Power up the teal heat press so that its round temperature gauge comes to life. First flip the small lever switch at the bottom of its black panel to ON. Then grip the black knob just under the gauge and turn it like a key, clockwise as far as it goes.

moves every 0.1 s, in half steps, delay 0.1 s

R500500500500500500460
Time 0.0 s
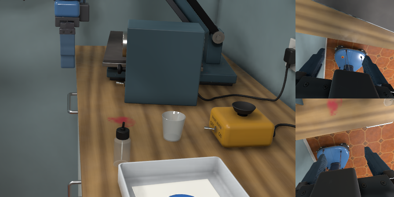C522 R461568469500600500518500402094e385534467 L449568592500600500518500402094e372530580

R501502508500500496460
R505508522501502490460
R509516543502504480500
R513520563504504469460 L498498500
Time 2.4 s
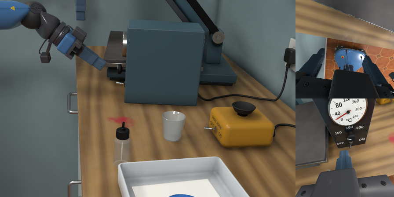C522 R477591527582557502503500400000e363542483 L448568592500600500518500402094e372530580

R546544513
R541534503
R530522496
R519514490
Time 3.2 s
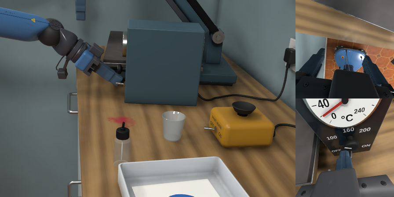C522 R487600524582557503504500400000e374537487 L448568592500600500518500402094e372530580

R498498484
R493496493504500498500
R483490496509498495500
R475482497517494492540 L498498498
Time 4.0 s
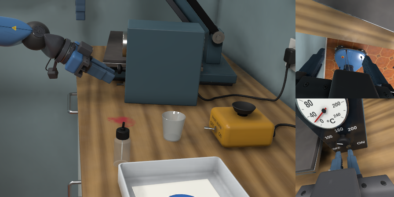C522 R482595522585548521511522403023e363543478 L448568592500600500518500402094e372530580

R496482500533496488500
R498484498535498488500 L500500500
R496484498535502488500
R496484498533504488500
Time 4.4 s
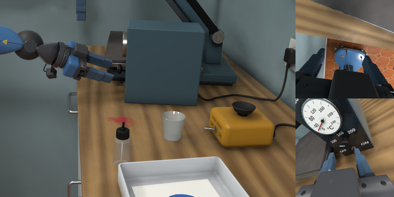C522 R481591522588533533516545412047e359544475 L449568592500600500518500402094e372529580

R500488498531506488500 L498498500
R504492498529510489500
R506494499527516489500
R506496499527520489500
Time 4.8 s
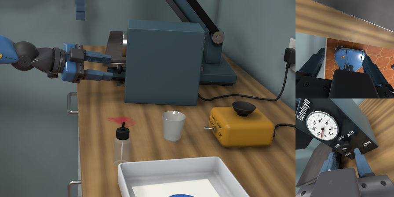C522 R481589522592517534516563424047e359545475 L448568592500600500518500402094e372530580

R506498497527524489500 L500500500
R508496497523526491500
R510498497518528496500
R516498498514528498500
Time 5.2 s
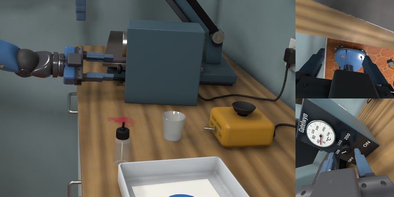C522 R483588521598505518508575434047e364543479 L449568592500600500518500402094e372530580

R522500499510522501500
R528502501504516502500
R524502501
R518500500
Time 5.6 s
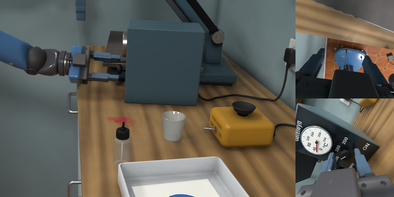C522 R488588521600505503498578438047e374537487 L449568592500600500518500402094e372530580

R508500499
hold
R500498500502500500500
hold
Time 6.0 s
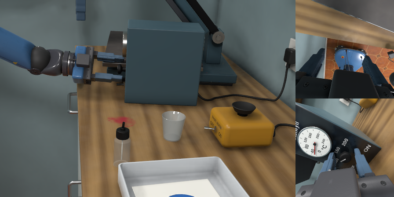C522 R490588521600505503498579438047e376536488 L449568592500600500518500402094e372530580

hold
R500500500500500500460
R498500500500500500460
R498500500500500500460
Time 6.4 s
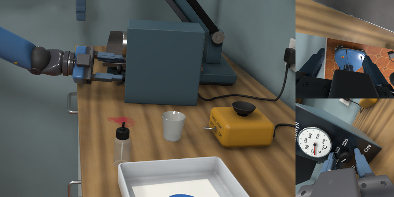C522 R490588521600505503498579439047e376536488 L449568592500600500518500402094e372530580

hold
hold
R500500500500500500468
hold
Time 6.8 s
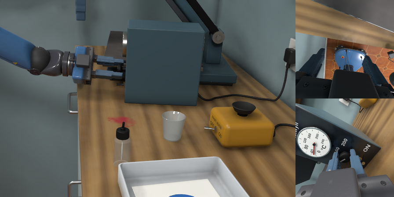C522 R490589521600505503498579439027e376536488 L449568592500600500518500402094e372530580

hold
R500498500502500500500
R500498500530502500500
R500498502567504502500
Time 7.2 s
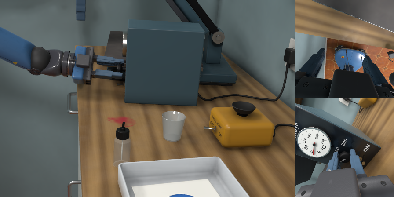C522 R490589521600505503498584446027e376536488 L449568592500600500518500402094e372530580

R500498502591504503500
R500498502603506506500
R500498500607506505500
R500498502607506505500
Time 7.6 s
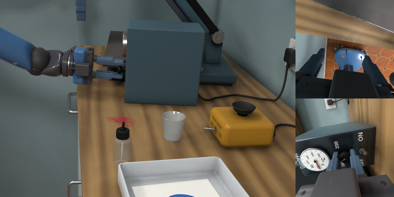C522 R490589521600505503495598518027e376536488 L449568592500600500518500402094e372530580

R500498502607506505500
R500498502607506503500
R500498502597506503500
R500498500581506503500
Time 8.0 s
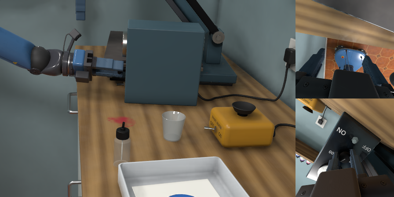C522 R490589521600506504493557582027e376536488 L448568592500600500518500402094e372530580

R500498500550504500500
hold
hold
R500500500
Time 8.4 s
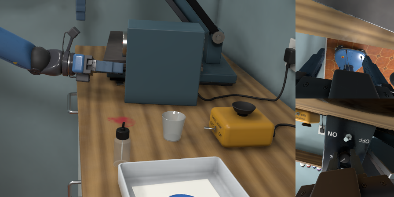C522 R490588521600505504495539592027e376536488 L449568592500600500518500402094e372530580

R500500500504502500512
hold
hold
hold
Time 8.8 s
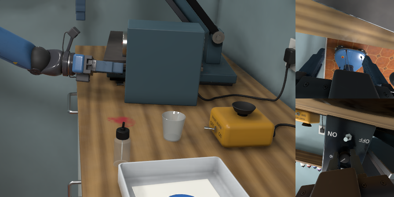C522 R490588521600505503495538592027e376536488 L449568592500600500518500402094e372530580

hold
hold
R496498500500500500540
R478498499500500500540
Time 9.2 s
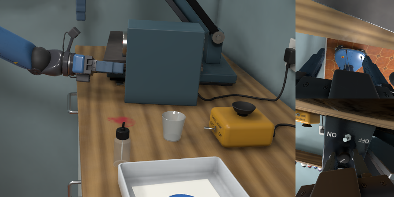C522 R490588521600505503495538593053e376536488 L449568592500600500518500402094e372530580

R451498498500500500540
R421494497
R401492496
R401494494
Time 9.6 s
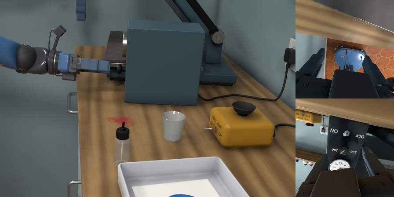C522 R477588521600505503495537593091e364542483 L449568592500600500518500402094e372530580

R415494494
R447496498
R482498500500500500500
hold
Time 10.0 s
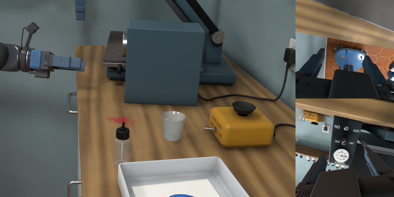C522 R462587520600505503495537593093e348546474 L448568592500600500518500402094e372530580

hold
hold
hold
hold
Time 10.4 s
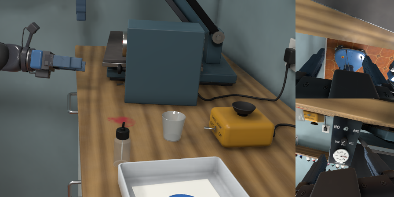C522 R462587520600505503495537593093e348547474 L449568592500600500518500402094e372530580

hold
hold
hold
hold
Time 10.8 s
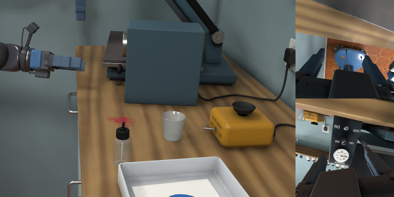C522 R462587520600505503495537593093e348547474 L449568592500600500518500402094e372530580

hold
hold
hold
R500500500
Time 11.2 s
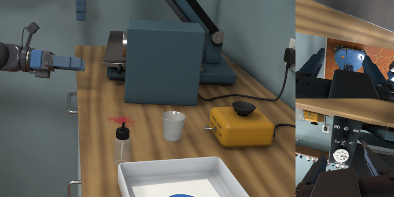C522 R462587520600505503495537593093e348547474 L449568592500600500518500402094e372530580

hold
hold
hold
hold
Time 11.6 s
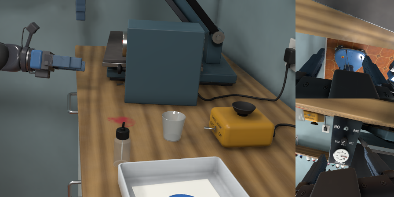C522 R462587520600505503495537593093e348546474 L449568592500600500518500402094e372530580

done
